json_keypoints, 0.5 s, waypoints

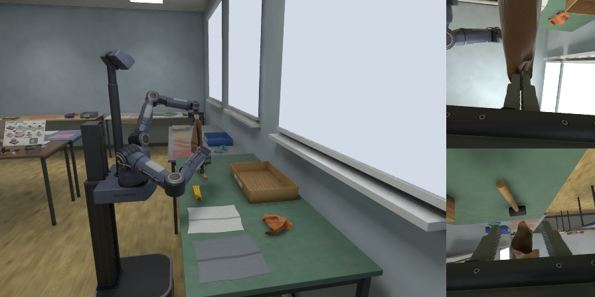R 448 7 163, -2 82 -57, -100 -2 0, 59. L 453 242 415, 2 -95 -32, 100 2 0, 2. Base. Camera 312 -1622 688, 17 95 -25, 99 -17 0
{"right": {"points": [450.0, -91.5, 231.4, 487.5, 8.2, 163.5, 408.4, 6.4, 163.3]}, "left": {"points": [451.4, 356.1, 453.2, 464.4, 242.7, 414.6, 442.3, 242.3, 414.7]}, "base": [0.0, 0.0, 0.000]}

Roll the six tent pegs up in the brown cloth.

{"right": {"points": [454.2, -87.2, 223.7, 492.5, 20.4, 169.9, 413.5, 19.3, 169.4]}, "left": {"points": [451.4, 356.2, 452.9, 463.4, 242.8, 414.4, 443.4, 242.4, 414.5]}}
